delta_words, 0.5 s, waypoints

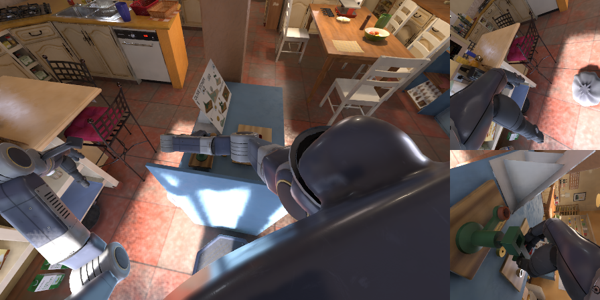R -90 672 481, 61 79 -5, 11 -3 99, 13, tips 14 33 124, 23 60 125, 6 60 125, -10 43 56, -22 42 51. L -451 454 233, 0 100 0, 58 0 -81, 96, tips 15 12 123, 21 -106 124, 4 -106 125, -13 -107 122, -28 -104 102. Base. Head -36 56. Camera 1663, 0 83 56, 100 0 0

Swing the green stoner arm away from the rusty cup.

R left 1 down 7 near 1 tipaway 0 close 13t500520493i499489496m501489495r500500500l501499501 L right 0 tipaway 0 B500500500 E500500
